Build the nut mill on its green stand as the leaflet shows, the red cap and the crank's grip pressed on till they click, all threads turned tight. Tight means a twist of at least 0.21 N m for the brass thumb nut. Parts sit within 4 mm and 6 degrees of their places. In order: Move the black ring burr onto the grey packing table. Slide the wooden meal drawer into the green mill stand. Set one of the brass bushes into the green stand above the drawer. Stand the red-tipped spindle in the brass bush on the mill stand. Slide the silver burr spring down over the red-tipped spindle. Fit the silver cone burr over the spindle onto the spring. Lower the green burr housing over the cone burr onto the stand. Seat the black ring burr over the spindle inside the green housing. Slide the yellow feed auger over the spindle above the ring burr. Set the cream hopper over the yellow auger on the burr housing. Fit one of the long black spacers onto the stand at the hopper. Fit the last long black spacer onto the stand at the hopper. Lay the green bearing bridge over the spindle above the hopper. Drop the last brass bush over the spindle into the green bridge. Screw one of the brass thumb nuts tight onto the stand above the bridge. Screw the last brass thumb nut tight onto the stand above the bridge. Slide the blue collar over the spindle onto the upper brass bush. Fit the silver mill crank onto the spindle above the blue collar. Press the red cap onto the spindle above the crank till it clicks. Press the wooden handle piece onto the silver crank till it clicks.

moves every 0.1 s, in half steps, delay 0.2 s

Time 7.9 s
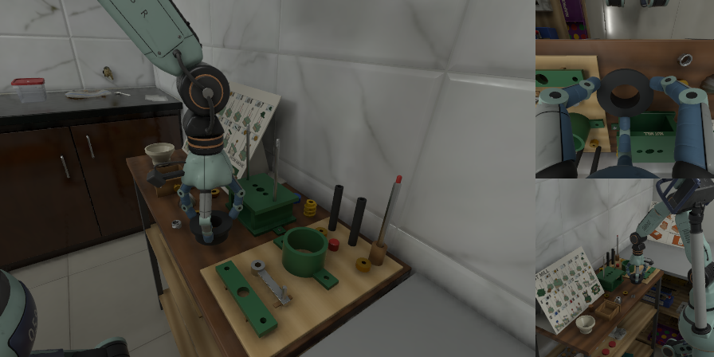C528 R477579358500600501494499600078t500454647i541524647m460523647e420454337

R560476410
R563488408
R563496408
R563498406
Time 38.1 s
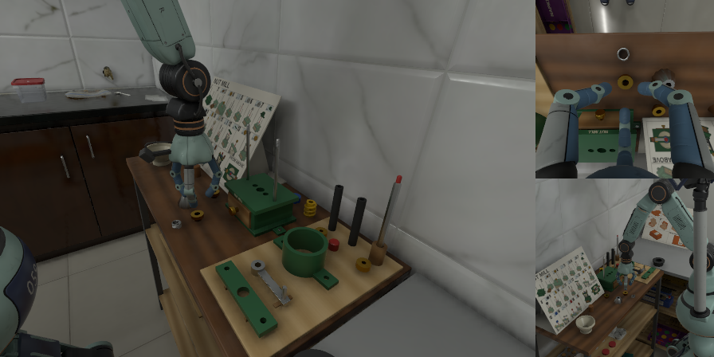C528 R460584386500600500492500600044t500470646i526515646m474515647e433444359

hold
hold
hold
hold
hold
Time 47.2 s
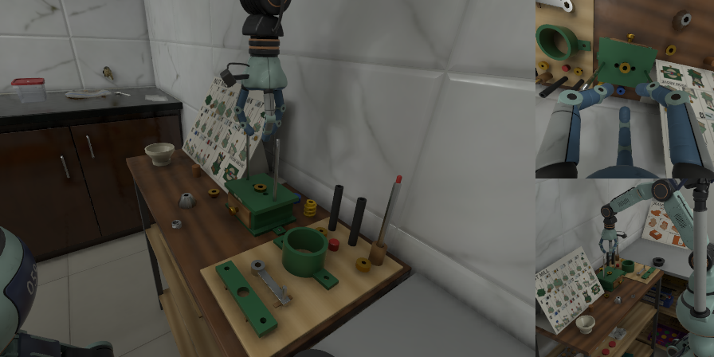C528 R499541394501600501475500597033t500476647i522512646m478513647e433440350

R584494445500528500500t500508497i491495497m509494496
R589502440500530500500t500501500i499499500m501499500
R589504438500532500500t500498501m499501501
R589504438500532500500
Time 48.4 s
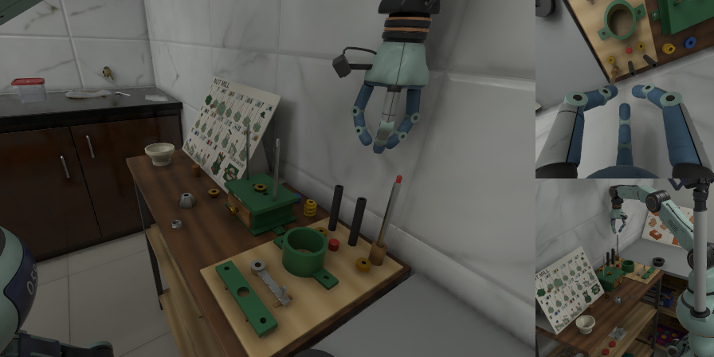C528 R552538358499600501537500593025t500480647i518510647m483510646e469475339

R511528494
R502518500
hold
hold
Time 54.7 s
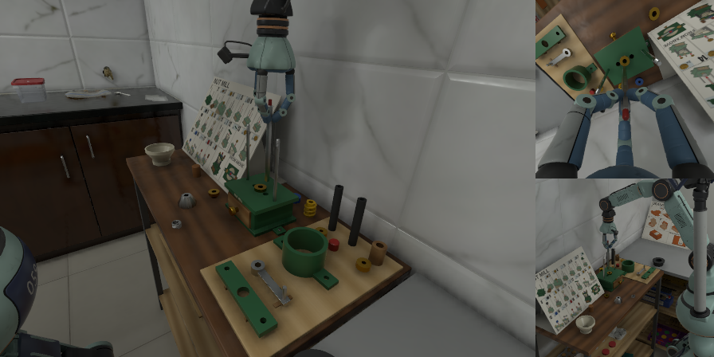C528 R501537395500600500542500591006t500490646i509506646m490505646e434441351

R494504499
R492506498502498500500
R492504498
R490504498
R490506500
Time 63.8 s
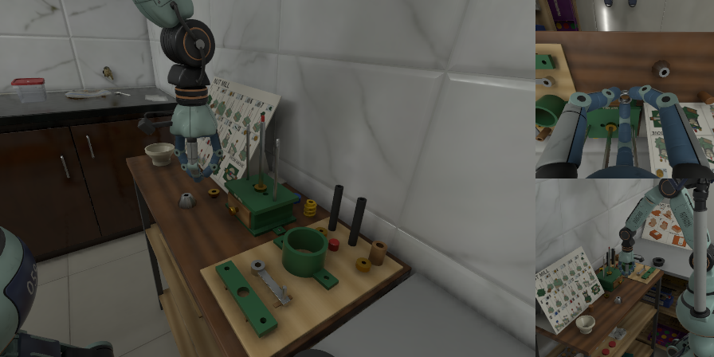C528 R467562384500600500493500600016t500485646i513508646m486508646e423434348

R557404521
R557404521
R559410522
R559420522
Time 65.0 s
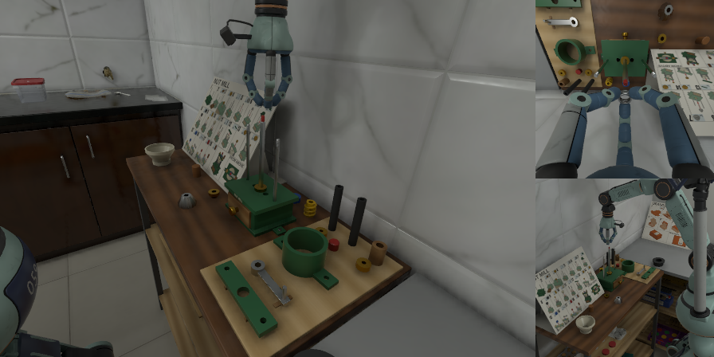C528 R500529396500600500493500600016t500485646i513508646m486508646e432439350

hold
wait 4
R498502500
R496506497
R494508497
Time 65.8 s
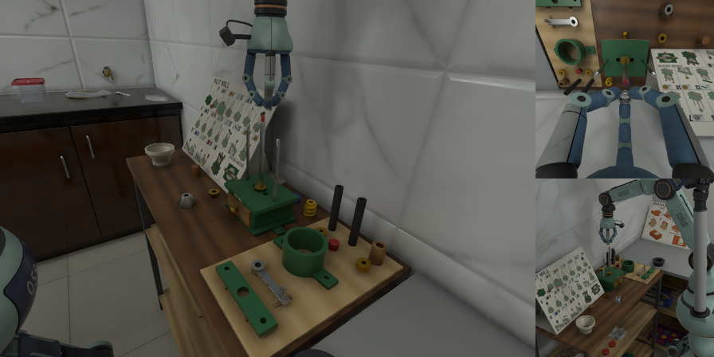C528 R500529396500600500493500600016t500485646i513508646m486508646e431439350

R493506497
R493506497
R493508497
R494510497
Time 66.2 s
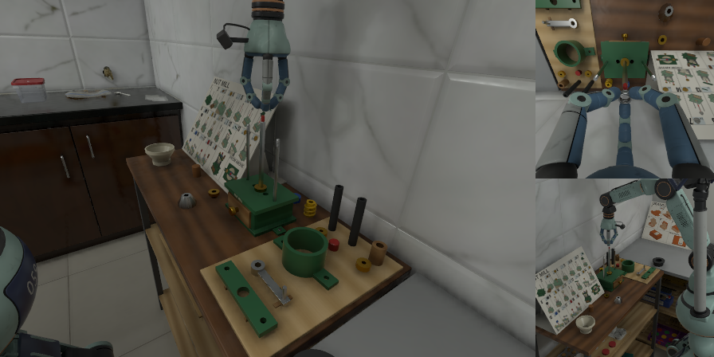C528 R498531395500600500493500600016t500485646i513508646m486508646e431439350

R498508500
R500506500
R500506500
R500506500
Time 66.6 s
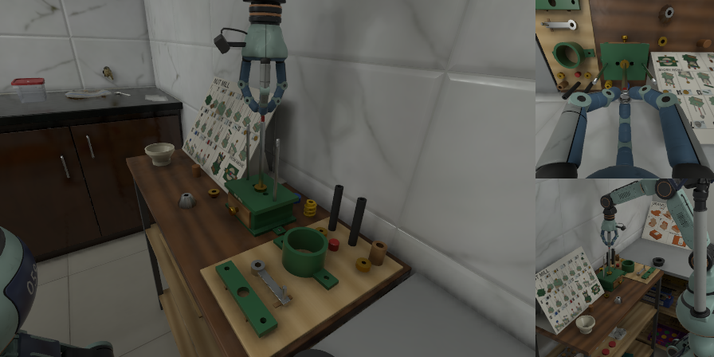C528 R498533395500600500493500600016t500485646i513508646m486508646e431438350

R500504500
R500506500
R500510500
R500512500
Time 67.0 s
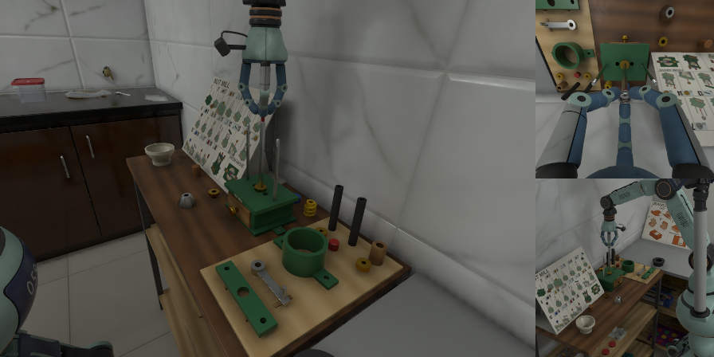C528 R498534395500600500493500600016t500485646i513508646m486508646e431439350

R500510500
R500510500
R500510500
R500508500
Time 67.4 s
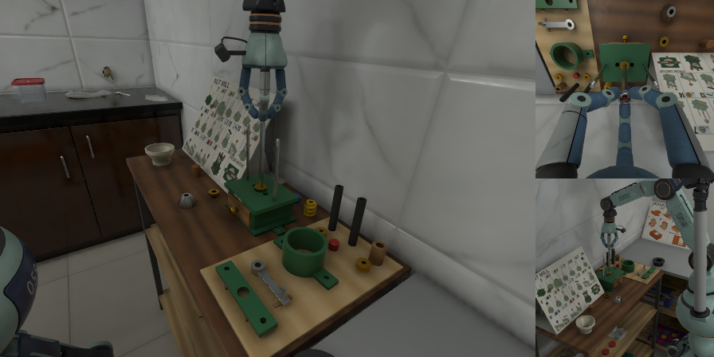C528 R498537395500600500493500600016t500485646i513508646m486508646e432439350

hold
R500500500
hold
R500500500
R500512500
R500528500
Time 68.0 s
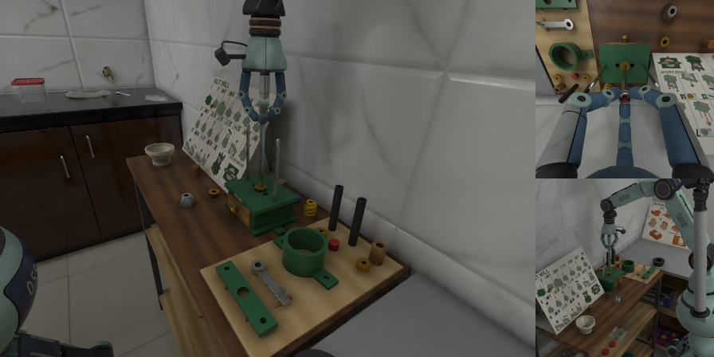C528 R498537395500600500493500600016t500485646i513508646m486508646e432440351

R500548500
R500562500
R498566500
R498566498
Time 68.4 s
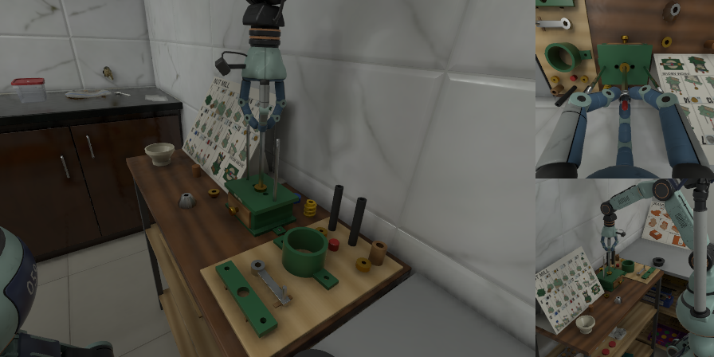C528 R498545395500600500493500600016t500485646i513508646m486508646e435442352

R500552500
R500536500t500508496i490494495m510493494
R498518500t500503499i496498498m504497498
Rt500499500i501500500m499501500
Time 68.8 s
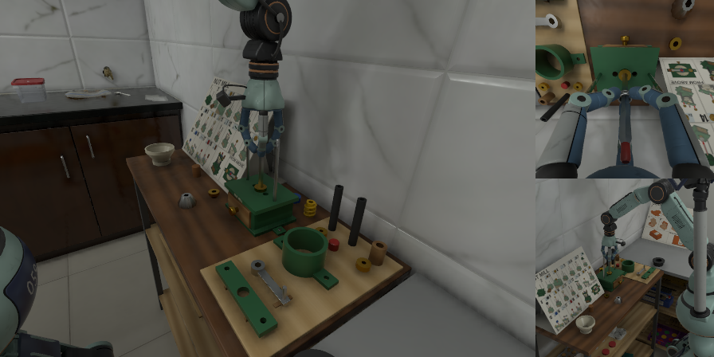C528 R498557395500600500493500600016t500485646i513508646m486508646e438446355

Rt500497500i503501500m498502500
Rt500495500i504502500m496503500
Rt500492500i507504500m493504500
Rt500494500m495503500
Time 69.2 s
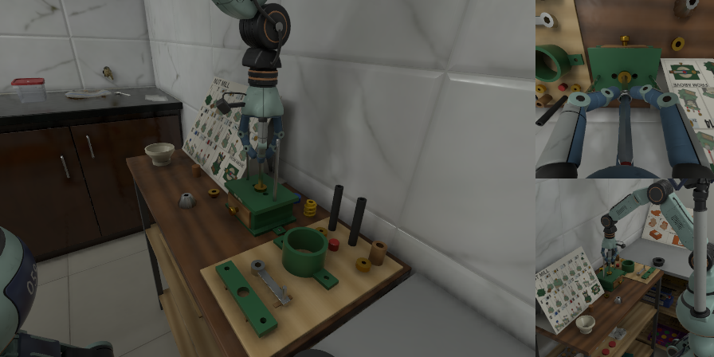C528 R497559395500600500493500600021t500482646i516509646m484510646e439446355

hold
Ri501501500
hold
hold
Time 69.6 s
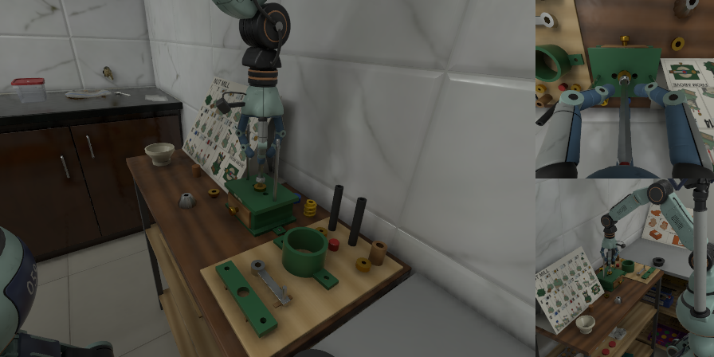C528 R497559395500600500493500600034t500475646i522512647m478513646e439446355

hold
hold
hold
hold
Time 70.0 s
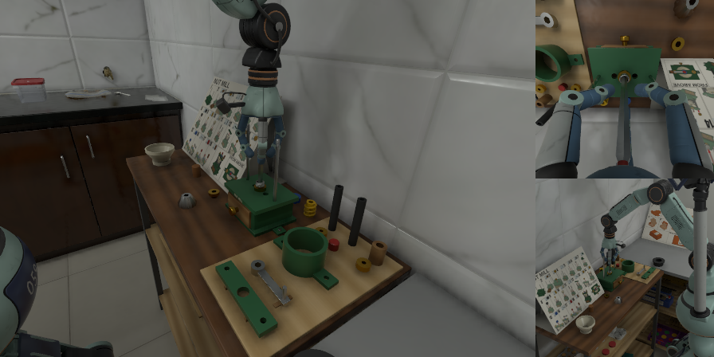C528 R497559395500600500493500600034t500475646i522513647m478513646e439446355

R500484500
R500464500
R500438500
R500418500
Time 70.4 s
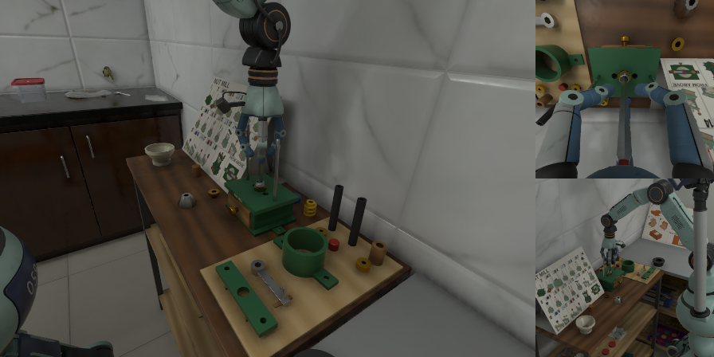C528 R497556395500600500493500600034t500475646i522513647m478513646e437445354

R496406499
R489406502500498500500t500493500i506503500m495503500
R466428506500482500500t500489500i510505500m491505500
R441460509500466500500
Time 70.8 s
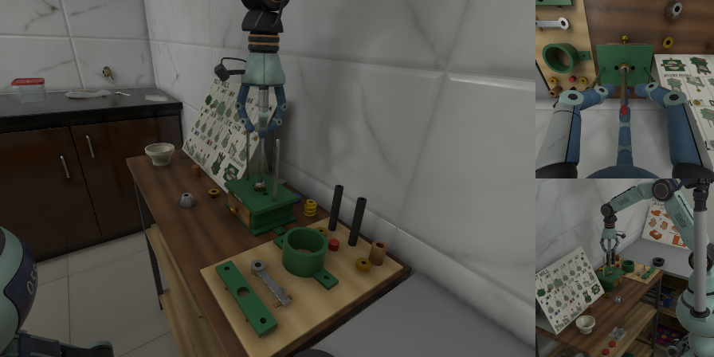C528 R497538395500600500493500600035t500475646i522513647m478513646e430438350

R422498511500458500500i505503500
R414532514500456500500
R424562514500460502500
R437582512500466502500
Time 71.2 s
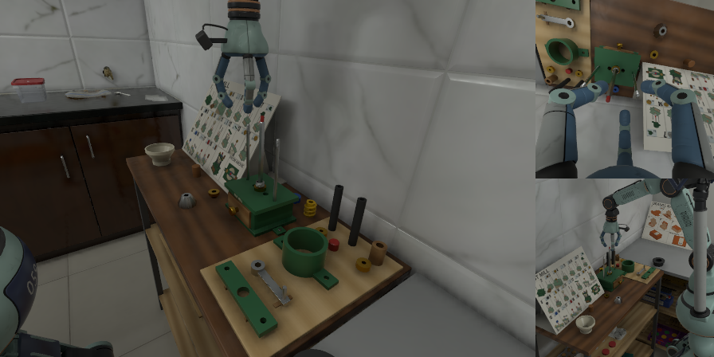C528 R483533397501600500468500595055t500464646i531517647m470518646e421433347

R443590509500468500500
R443588509500470500500
R441588509500470500500
R443588509500470500500
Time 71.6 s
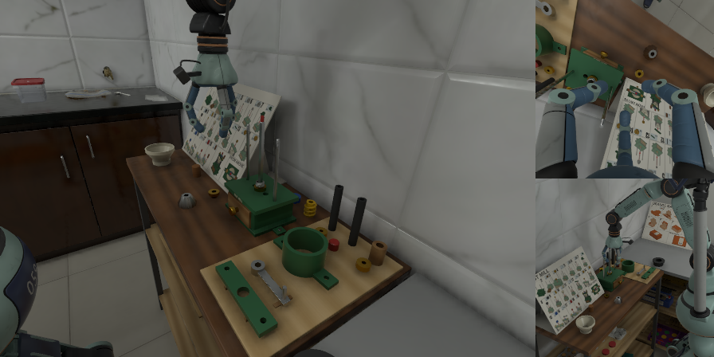C528 R469550399501600500445500583056t500464646i531518647m469518646e421434352

R443590509500470500500
R444588507500470500500
R450582507500474500500
R462574507502480500500
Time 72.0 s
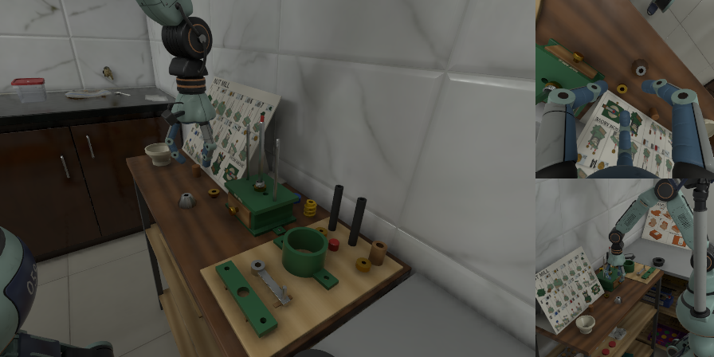C528 R457570402501600500427501569056t500464646i531518647m469518646e424440360

R479556504502490500500
R492538500500496500500
R500518500
R502506500
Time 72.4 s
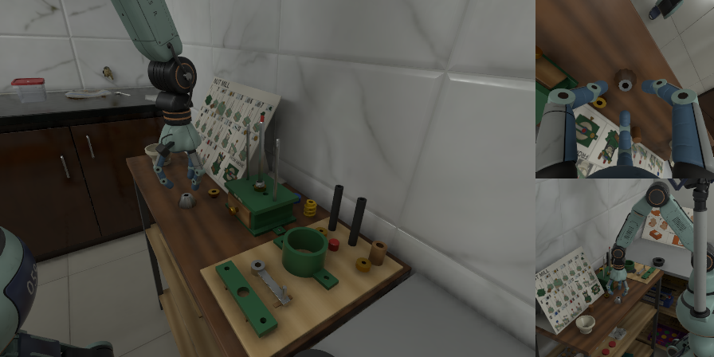C528 R450584403500600500419500559056t500464646i531518647m469518646e427446368

hold
hold
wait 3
R500508500500518500500
R500518500500534500500
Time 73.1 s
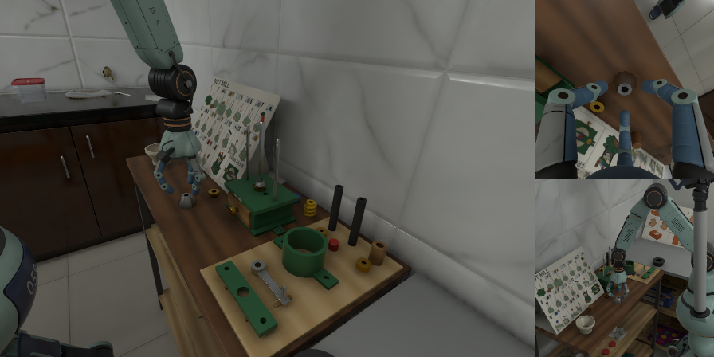C528 R450586403501600500419500559056t500464646i531518647m469518646e428446368

R500530500500528500500
R500538500
R500534500
R500524500
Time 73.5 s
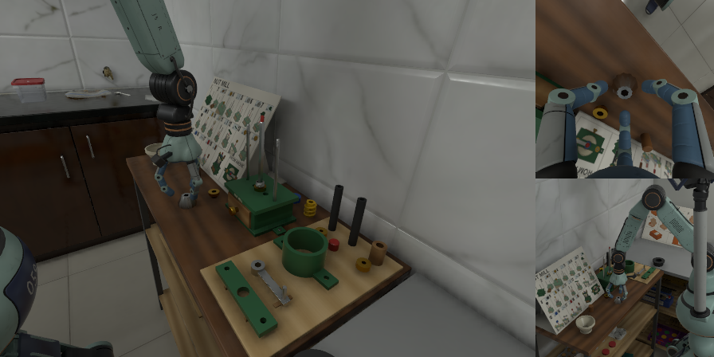C528 R450590403501600500431500572056t500464646i531518647m469518646e430450371

R500512500
R500504500
hold
hold
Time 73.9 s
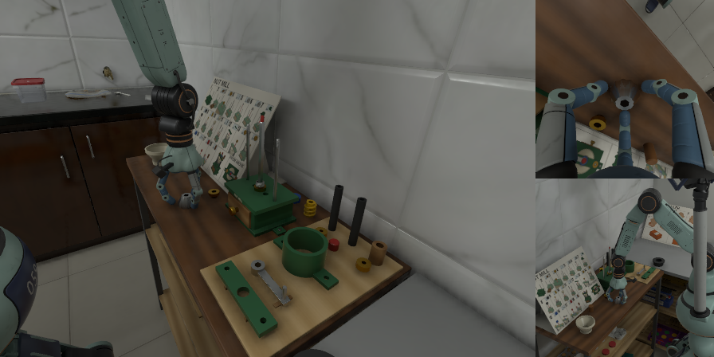C528 R450595403501600500431500572056t500464646i531518647m469518646e431453373

R500502500
R500504500
R500506500
R500508500
R500508500
R500500500
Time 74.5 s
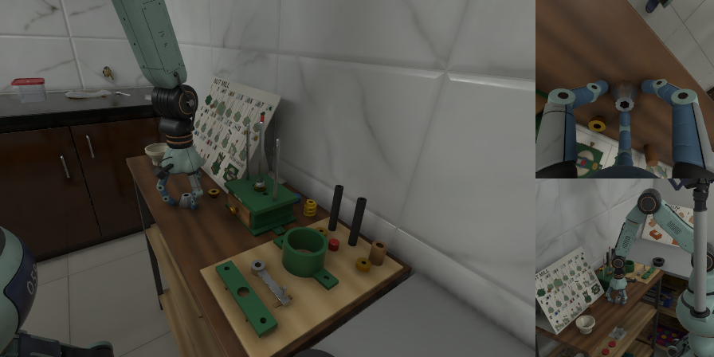C528 R450596403501600500431500572056t500464646i531518647m469518646e432453374

hold
hold
R500500500
hold
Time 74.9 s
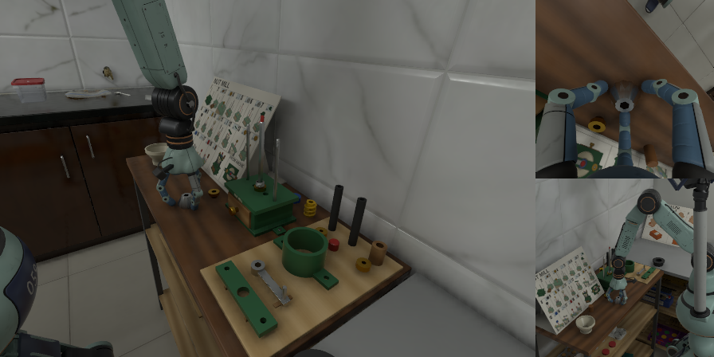C528 R450596403500600500431500572056t500464646i531518646m469518646e432453374

hold
R500502500
Rt500504500i496498500m504498500
hold
Rt500504500i496498500
Rt500504500i496498500m503498500
R502502500t500504500i496498500m503498500
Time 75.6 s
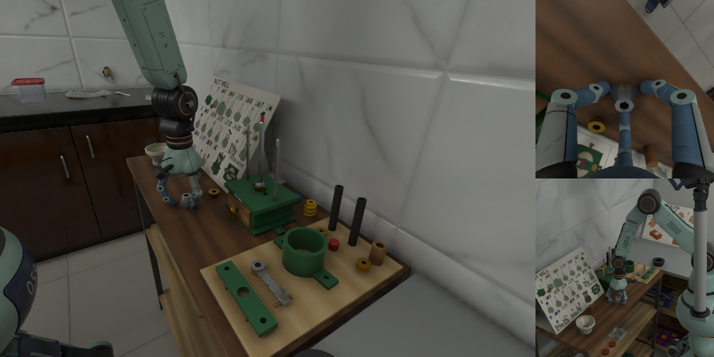C528 R450596403500600500431500572049t500468646i529516646m473516646e432453374

Rt500499500i496498500m503498500
Ri496498500m499500500
Rt500504499i497498499m503498499
Rt500511497i489493496m512493496
Rt500517495i481489492m519489492
Rt500517494i480488491m520488491
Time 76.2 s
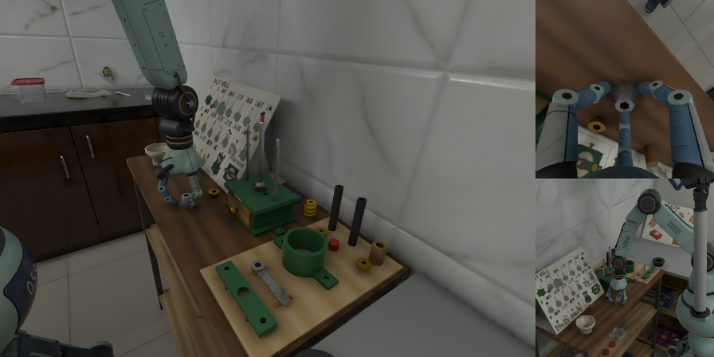C528 R450596403500600500430500572044t500470646i526515646m474515646e432454374

hold
hold
R502486502
R507470505500498500500
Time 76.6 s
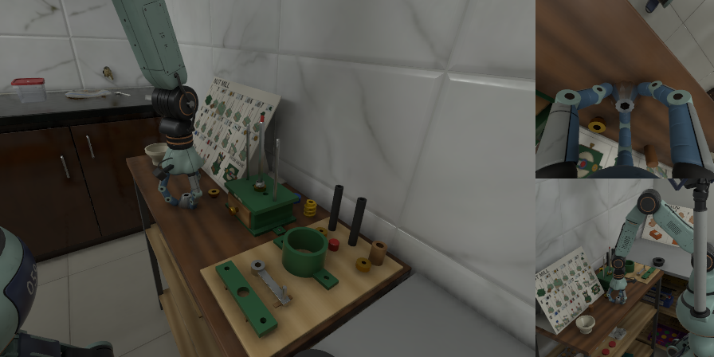C528 R450596403500600500431500572041t500472646i525515646m476514646e432454374

R516464511500484500500
R525466517500470500500
R531472520500462500500
R532476523500462500500
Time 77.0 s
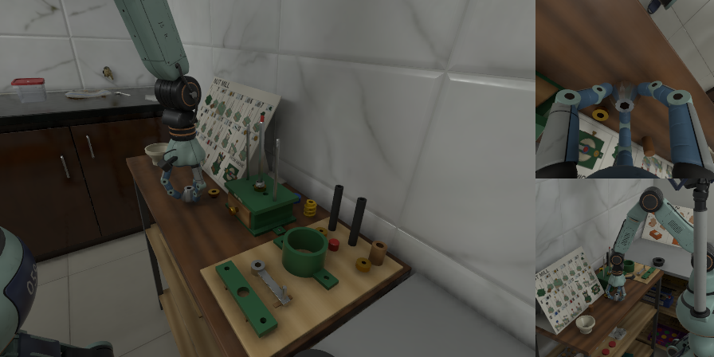C528 R453590405500600500423500563041t500472646i525514646m476514646e431450371

R534482523500462500500
R534492523500462500500
R534508523500462500500
R532520523500464500500
